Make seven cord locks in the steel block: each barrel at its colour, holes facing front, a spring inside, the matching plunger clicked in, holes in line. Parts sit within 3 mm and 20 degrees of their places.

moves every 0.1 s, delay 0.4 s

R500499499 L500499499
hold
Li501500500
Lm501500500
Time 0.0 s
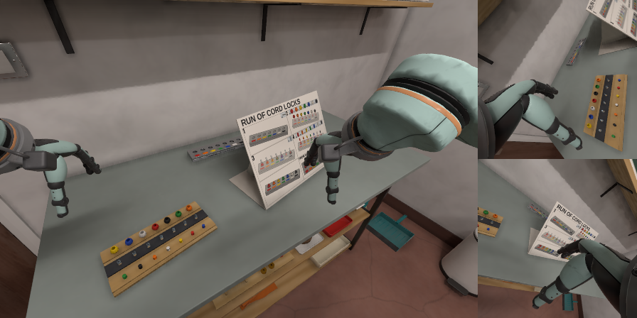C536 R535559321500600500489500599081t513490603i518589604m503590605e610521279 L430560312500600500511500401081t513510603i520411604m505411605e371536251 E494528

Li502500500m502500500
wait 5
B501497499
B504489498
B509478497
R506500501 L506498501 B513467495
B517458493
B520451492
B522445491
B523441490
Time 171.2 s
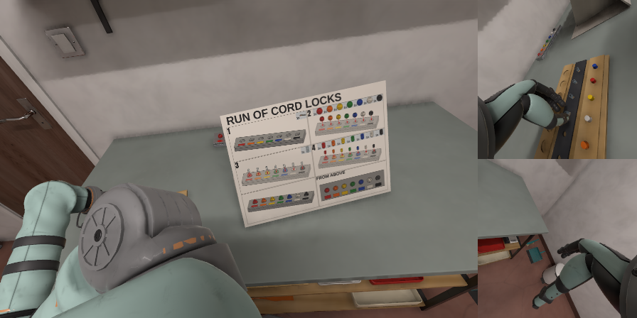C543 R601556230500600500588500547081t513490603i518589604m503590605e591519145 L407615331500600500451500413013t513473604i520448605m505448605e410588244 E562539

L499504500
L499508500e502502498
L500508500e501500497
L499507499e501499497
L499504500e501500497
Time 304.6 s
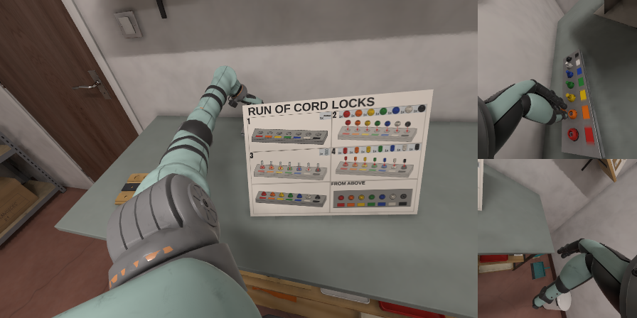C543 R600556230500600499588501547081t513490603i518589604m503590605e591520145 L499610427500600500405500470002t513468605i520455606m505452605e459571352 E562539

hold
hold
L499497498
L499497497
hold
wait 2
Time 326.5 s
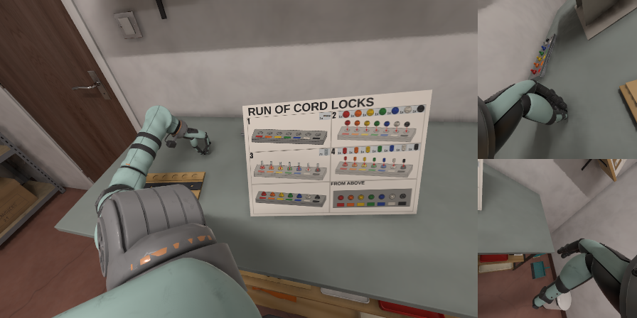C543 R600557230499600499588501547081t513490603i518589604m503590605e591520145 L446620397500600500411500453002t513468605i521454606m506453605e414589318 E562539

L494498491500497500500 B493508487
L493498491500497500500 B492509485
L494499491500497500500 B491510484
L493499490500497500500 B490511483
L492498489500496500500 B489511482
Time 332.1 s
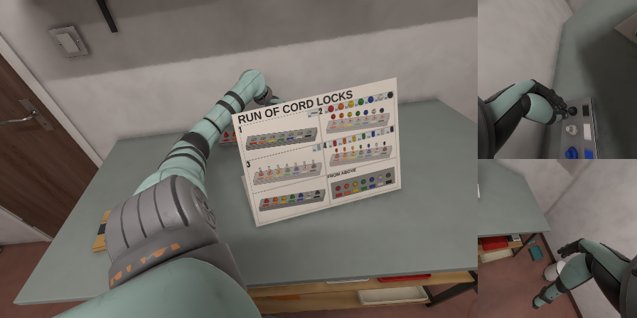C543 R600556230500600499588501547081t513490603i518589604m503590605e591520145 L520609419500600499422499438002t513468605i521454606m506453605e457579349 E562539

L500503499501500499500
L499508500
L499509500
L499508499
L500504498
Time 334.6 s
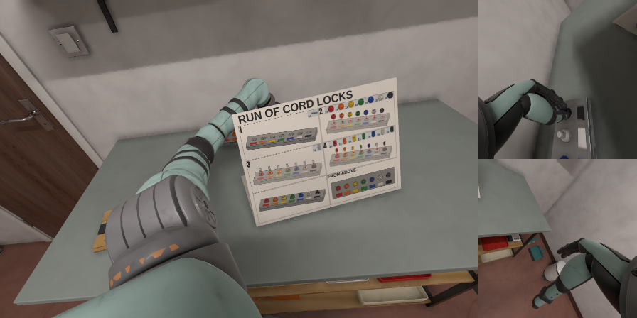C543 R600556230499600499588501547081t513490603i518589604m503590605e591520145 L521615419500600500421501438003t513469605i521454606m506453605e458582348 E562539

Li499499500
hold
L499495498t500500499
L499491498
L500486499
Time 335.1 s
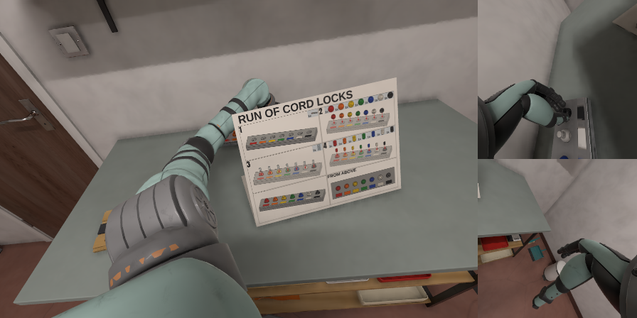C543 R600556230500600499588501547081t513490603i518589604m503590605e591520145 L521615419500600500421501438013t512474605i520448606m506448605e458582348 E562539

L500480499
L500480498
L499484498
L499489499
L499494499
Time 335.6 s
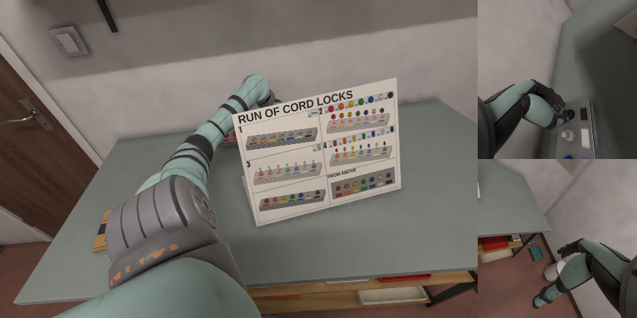C543 R600556230500600499588501547081t513490603i518589604m503590605e591520145 L521611419500600500421501438013t512474604i520448606m506448605e458580349 E562539

hold
hold
hold
Lt500504501i500494501m499503498
Lt500515502i499482502m499512488
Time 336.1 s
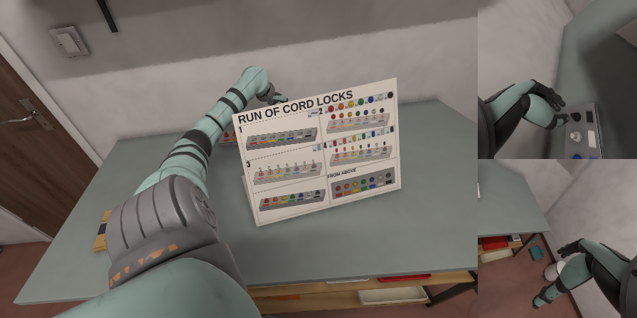C543 R600556230499600499588501547081t513490603i518589604m503590605e591520145 L521605419500600500421501438013t512474604i520448606m506448605e457577350 E562539

Lt500527501i497471500m499517472
Lt501530499i495471498m500511464
Lt500524497i494480496m501503472
Lt500513497
Lm500499495
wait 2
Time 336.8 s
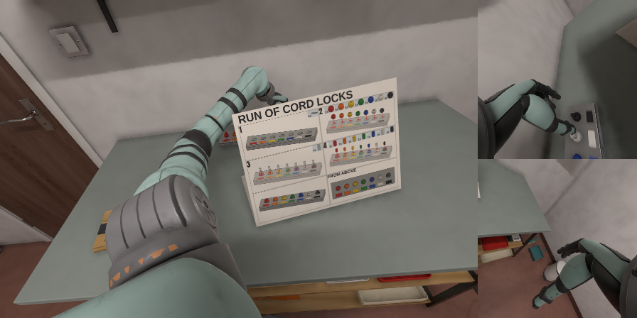C543 R600556230499600499588501547081t513490603i518589604m503590605e591520145 L521605419500600500421501438042t513497606i517421607m504465578e457577350 E562539

L498497499505500502500t500492500i500510499
L495495499510499505500t500490498
L491494499513498507500t500491497i500509496
L487493500515498509500t500494494i500505494e487503496
L484491501516498509500t500495494i500504494
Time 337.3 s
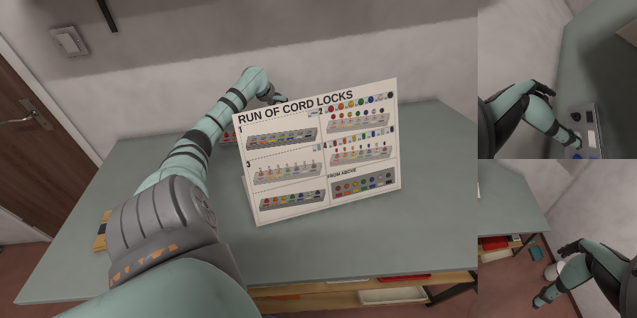C543 R600556230499600499588501547081t513490603i518589604m503590605e591520145 L521605419500600500421501438060t513510603i513411604m505464563e457577350 E562539

L481489502517498509500t500494493i500504494
L477488503517499510500t500494493i500504494
L474488504517499510500t500495495i500504495
L472487505517498509500t500496497i500504497
L473487504517498509500t500495499i500505499
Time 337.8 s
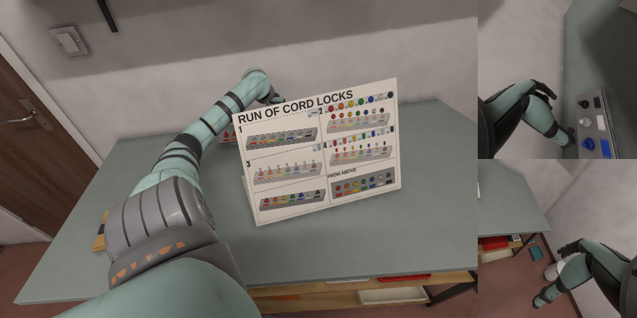C543 R600556230499600499588501547081t513490603i518589604m503590605e591520145 L514602420485595528423506437039t513496597i513426597m505464563e447578347 E562539

L476489504517498510500t500496499
L479491503516497510500t501495500i501505500
L482493502516497509500t501496500i501505500
L486494501517498509500t501497500i501505500
L490495501515499508500t500498500i500505500
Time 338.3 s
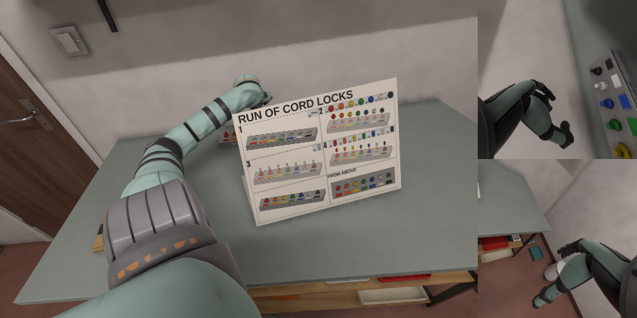C543 R600556230499600499588501547081t513490603i518589604m503590605e592520145 L501596424469579553423512437029t513489591i513432592m505464563e438577344 E562539

L493497500511499506500t500498500i500505500
L496497499506499504500t500498500i500505500
Lt501497500i501505500
Lt501496500i501505500
Lt500496500i500505500
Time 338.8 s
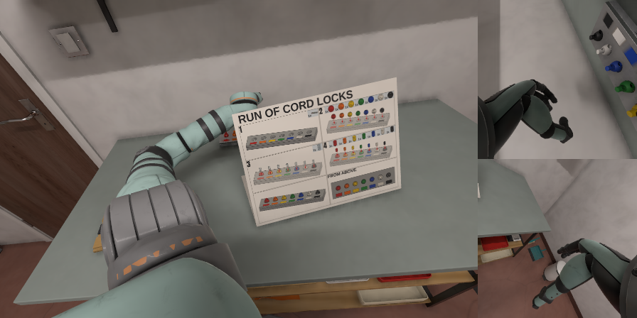C543 R600556230499600499588501547081t513490603i518589604m503590605e592520145 L491592426455552573423518439019t514483591i514441592m505464563e432580339 E562539

Lt500496500i500505500
Lt500496500i500505500
Lt501496500i501505500
Lt500496500i501506500
Lt500496499i501505499
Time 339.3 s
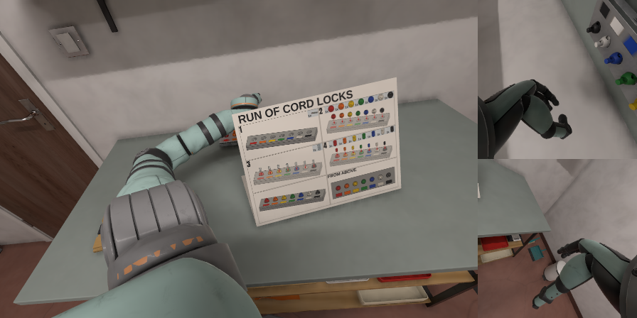C543 R600556230499600499588501547081t513490603i518589604m503590605e592520145 L491592426453548574423518439010t514478591i515448592m505464563e432580339 E562539

Lt500496499i501505499
Lt500496499i500503499
Lt500496500i500502500
Li500500501
Lt500503505i499492508m500499504
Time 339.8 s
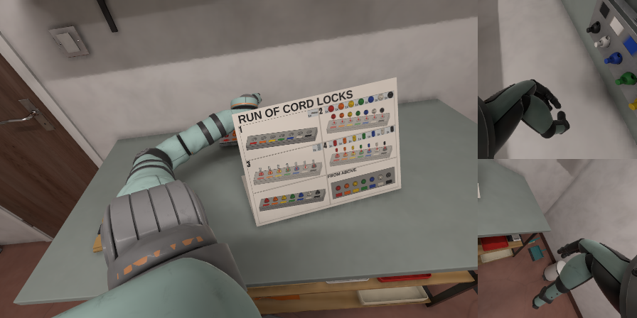C543 R600556230499600499588501547081t513490603i518589604m503590605e592520145 L491592426453548574423518439001t515473591i516455592m505464563e432580339 E562539

Lt500515512i499476514m499495522
Lt500530514i502463512m499473539
Lt499535508i503464504m498455535
Lt500523502i505478498m501454519
Lt498513498i503490498m502476504
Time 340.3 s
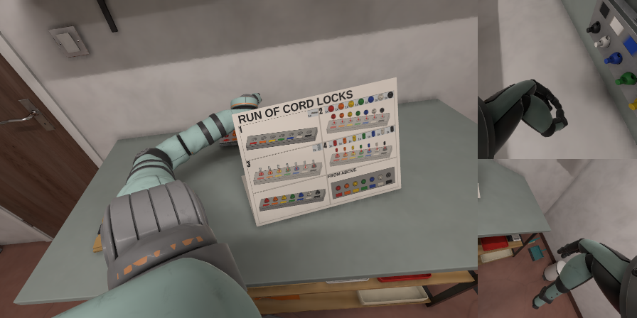C543 R600556230499600499588501547081t513490603i518589604m503590605e592520145 L491592426453548574423518439000t515471593i516452597m505464566e432580339 E562539

Lt499507498m502486500
hold
hold
Lt500491501i500507501m501507500
Lt500485501i500513501m500512499
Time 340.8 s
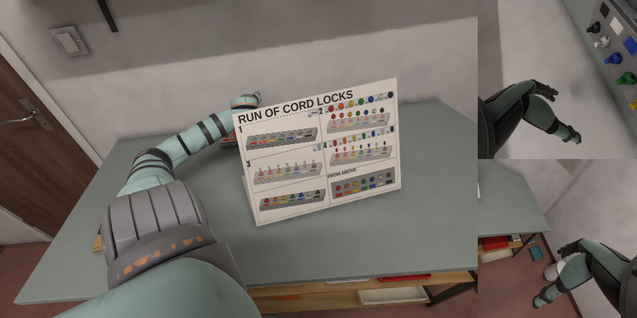C543 R600556230499600499588501547081t513490603i518589604m503590605e592520145 L491592426453548574423518439079t514506604i519413605m504417606e432580339 E562539

Lt499485501i500513501
Lt499488500i500511500m500511500
Lt500488500i500511500m500512500
Lt500487500i500510500m500512500
Lt500488500i500511500m500512500
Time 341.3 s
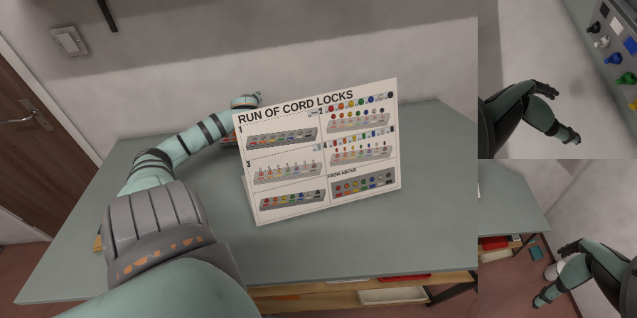C543 R600556230499600499588501547081t513490603i518589604m503590605e592520145 L491592426453548574423518439066t513499605i520421606m505420605e432580339 E562539

Lt500490500i500512500m500512500
Lt500490500i500512500m500512500
Lt500498499i500503499m500501499
Lt501488497i499507498m500505498
Lt500498500i500503500m500504500
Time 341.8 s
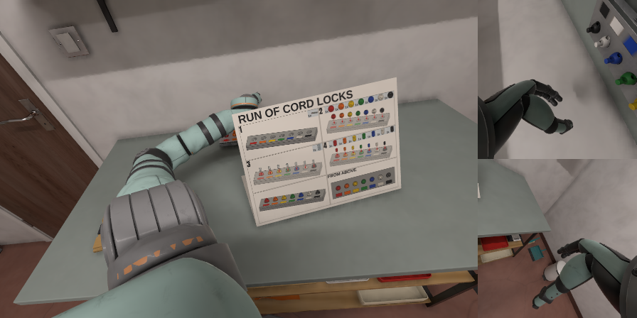C543 R600556230499600499588501547081t513490603i518589604m503590605e592520145 L491592426453548574423518439032t513482605i520438606m505437605e432580339 E562539

Lt501495499i500504500m500503500
Lt501486495i499508498m500508498
Lt500502500i501500500m500499500
Lt500496499i500502499m500502499
L499499499t499508503i501496501m500498502
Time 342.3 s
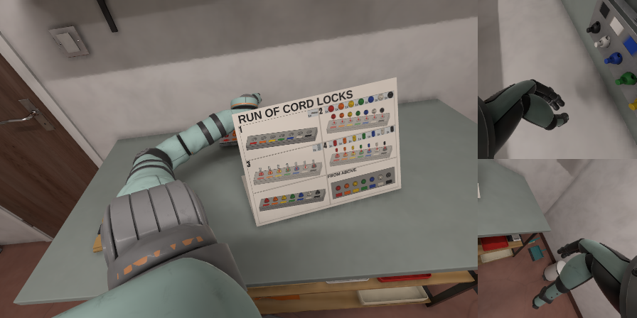C543 R600556230499600499588501547081t513490603i518589604m503590605e592520145 L491592426453548574423518439012t513471603i519448605m505446604e432580339 E562539

L499500498
L499501497499499499500
L498502497495499496500t500503501
L497503496492499493500
L496504495489498492500
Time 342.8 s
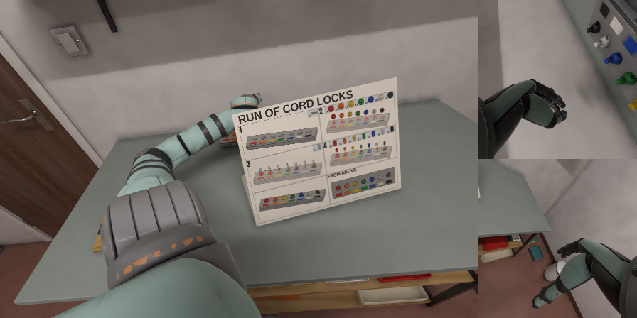C543 R600556230499600499588501547081t513490603i518589604m503590605e592520145 L491592426453548574423518439005t513468603i520451604m505449604e432580339 E562539

L496505495487498491500
L496506495486498490500
L496507494486498490500
L495509494486498490500
L494511493487498490500
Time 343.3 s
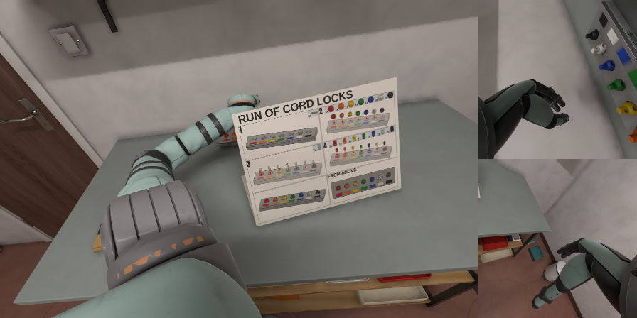C543 R600556230499600499588501547081t513490603i518589604m503590605e592520145 L490595425456561567426517436012t513473605i520449605m505448605e432581339 E562539

L494511493487498490500
L494511494486497490500
L495510494486497490500
L495509495486498490500
L495507496487498490500
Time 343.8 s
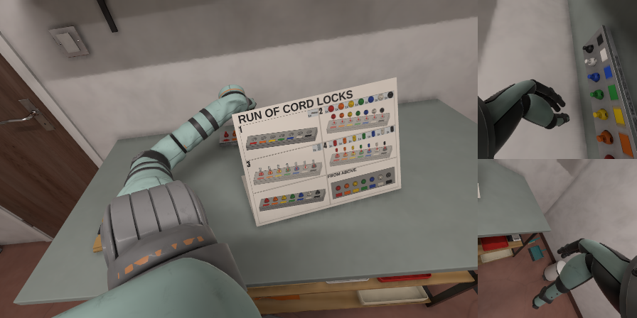C543 R600556230499600499588501547081t513490603i518589604m503590605e591520145 L488602421468583546431514429012t513473605i520449605m505448605e431581338 E562539

L496506497487498490500
L497505499486498490500
L498503500487498491500
L499502500490498492500
L499501499493499495500
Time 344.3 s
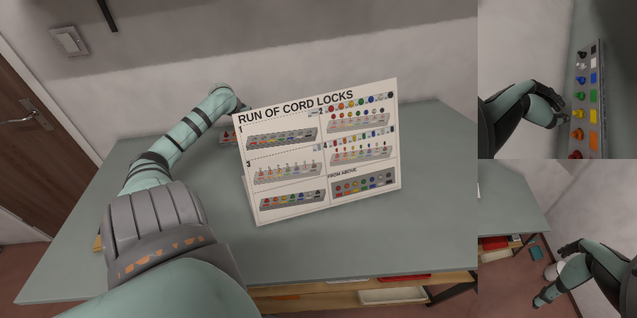C543 R600556230499600499588501547081t513490603i518589604m503590605e592520145 L486608418484596522436507423012t513473605i520449605m505448605e430582337 E562539

hold
L500498499500500499500
hold
hold
L499501498
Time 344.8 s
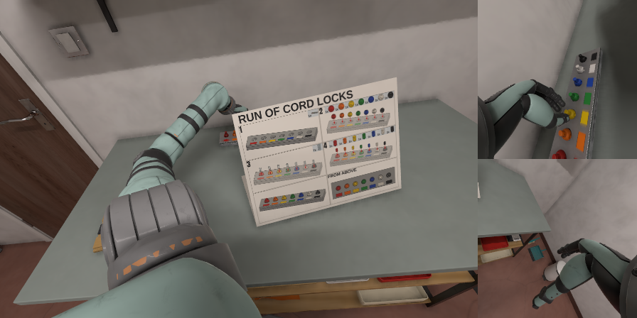C543 R600556230499600499588501547081t513490603i518589604m503590605e592520145 L485612418499600500439500420012t513473605i520449605m505448605e432581339 E562539

L499504498
L500504499
L500503499
hold
hold
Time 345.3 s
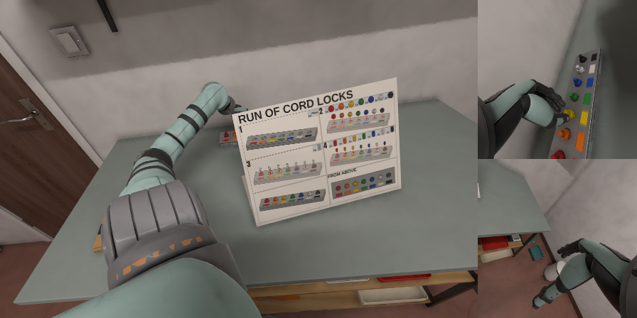C543 R600556230499600499588501547081t513490603i518589604m503590605e592520145 L485612418500600500439500420012t513473605i520449605m505448605e432582339 E562539

hold
Lt500494500i500504501m500505500
hold
Lt500494500i500505500m500506500
Lt500494500i500507500m500506500
Lt500498499i500502499m500501499
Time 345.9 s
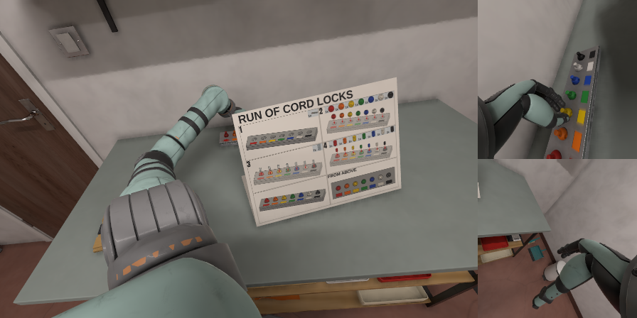C543 R600556230499600499588501547081t513490603i518589604m503590605e592520145 L485614418500600500439500420012t513473605i520449605m505448605e433582339 E562539

Li499502499
L500499499500497500500
L500498499500491500500
L500498498500487500500
L499498498500486500500
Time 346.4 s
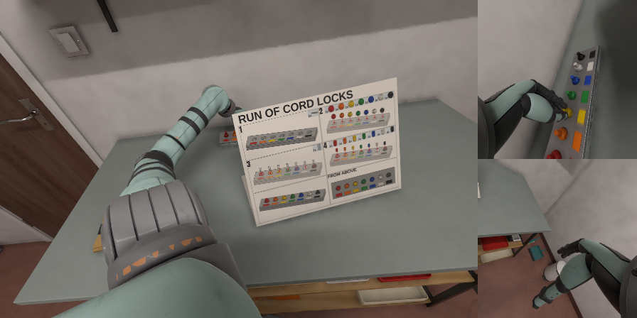C543 R600556230499600499588501547081t513490603i518589604m503590605e592520145 L485614418500600500439500420001t513468605i521454606m505454606e433582339 E562539

L499498499501487500500
L500498499501487500500
L500498498500489500500
L499499499
L500499499
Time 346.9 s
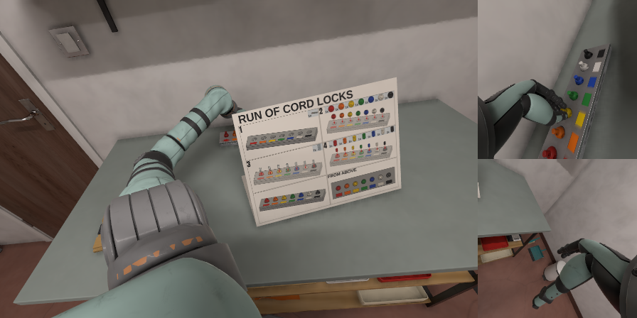C543 R600556230499600499588501547081t513490603i518589604m503590605e592520145 L485614418500600500454500411002t512468604i520454606m505454605e432582338 E562539

hold
hold
Li500501500
Lt500499500
Lt500501500i500499500m500499500
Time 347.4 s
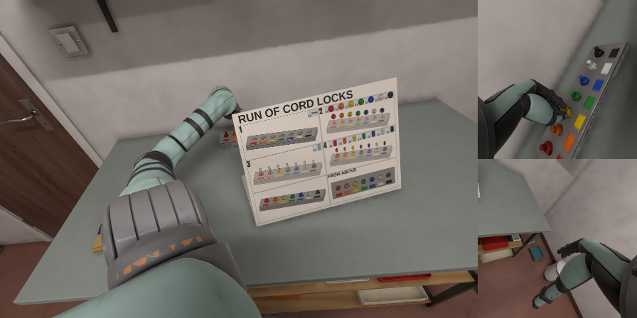C543 R600556230499600499588501547081t513490603i518589604m503590605e592520145 L485615418500600500467500405002t512468604i520454606m505454605e432582338 E562539

Lt500502500m500498500
Lt500502500i500498500m500497500
Lt500503500i500497500m500497500
Lt500503500i500495500m500497500
hold
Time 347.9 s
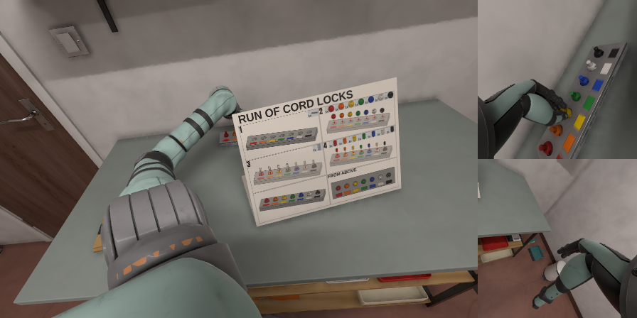C543 R600556230499600499588501547081t513490603i518589604m503590605e592520145 L486615418500600500467500406003t512469605i520453606m505453605e432582338 E562539

Li500498499
hold
hold
L499492499m500499500
L499487498
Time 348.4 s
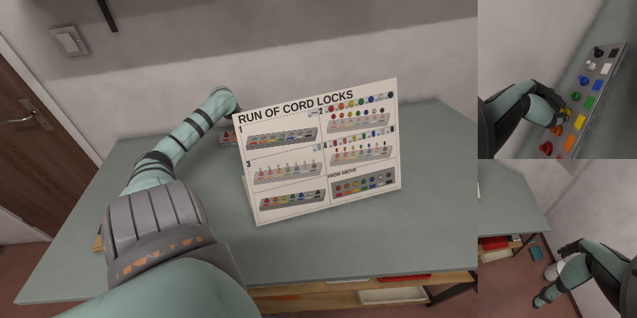C543 R600556230499600499588501547081t513490603i518589604m503590605e592520145 L486615418500600500467500406011t512472604i520448606m505449605e432582338 E562539

L500485498
L500485499
L499490499
hold
hold
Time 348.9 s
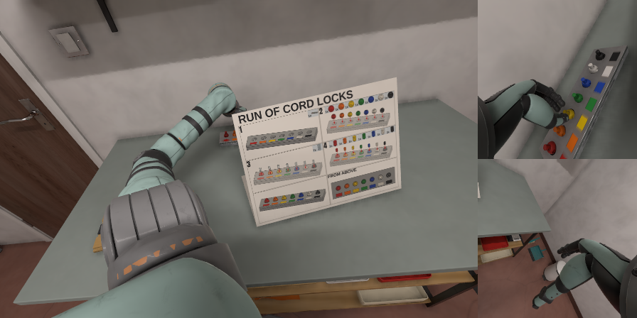C543 R600556230500600499588501547081t513490603i518589604m503590605e592520145 L485611418500600500467500406012t512473604i520448605m505448605e432581339 E562539

hold
L506498499
L513498499
L521498499500501500500
L528498499500502500500
L532499499500503500500
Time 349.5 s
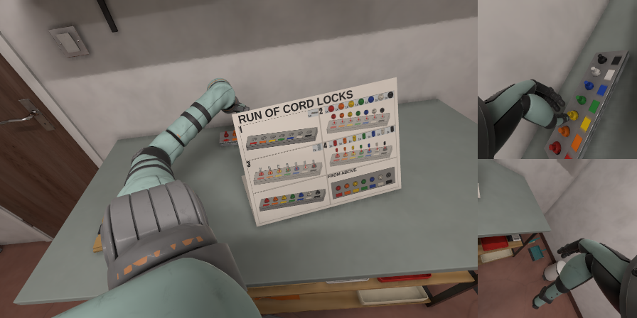C543 R600556230499600499588501547081t513490603i518589604m503590605e592520145 L485609418500600500467500406012t512473604i520448605m505448605e432579339 E562539

L530500500500503500500
L520502500500502500500
L509505498500502500500
L502503498
hold
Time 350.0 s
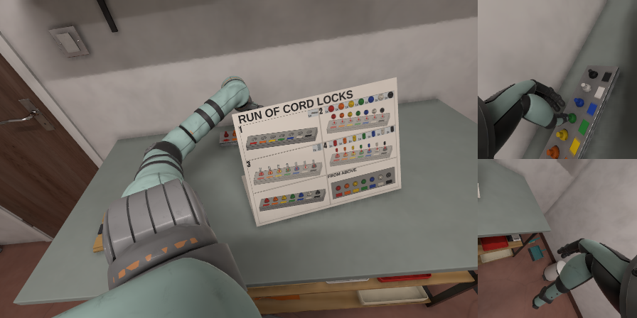C543 R600556230500600499588501547081t513490603i518589604m503590605e591520145 L500609418499600500464499407012t512473604i520448605m505448605e442579345 E562539

hold
hold
L500502498501500499500
L500505498
L500505499
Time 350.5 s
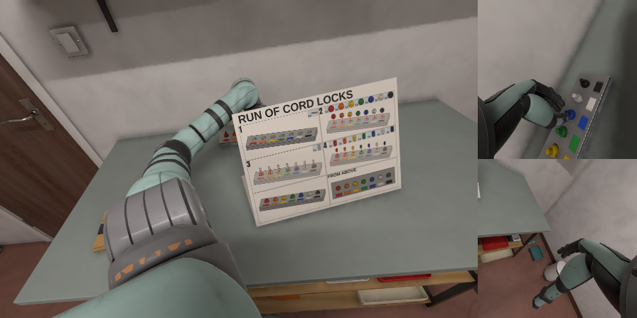C543 R600556230500600499588501547081t513490603i518589604m503590605e591520145 L504611418499600499462499407012t512473604i520448605m505448605e444580345 E562539

L499504499
hold
L500499499
hold
hold
